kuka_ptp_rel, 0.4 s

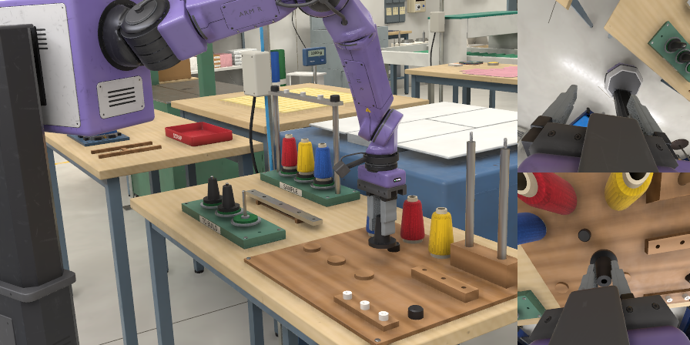R joints 129 59 -4 96 -54 -39 41, 398 -503 74, 0 0 -100, -42 -91 0, 28. L joints 170 87 25 131 -34 -124 86, 360 329 364, 0 0 -100, 0 -100 0, 94. Torso joints 838. Base. Camera -784 -1088 534, 77 58 -25, 59 -81 -6

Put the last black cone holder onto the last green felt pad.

R: PTP_REL {A1 2.28, A2 -13.70, A3 2.47, A4 11.81, A5 -1.19, A6 4.72, A7 15.10}
R: GRIP(0.0)
L: PTP_REL {A1 0.11, A2 -0.11, A3 0.08, A4 0.13, A5 0.21, A6 -0.06, A7 0.21}
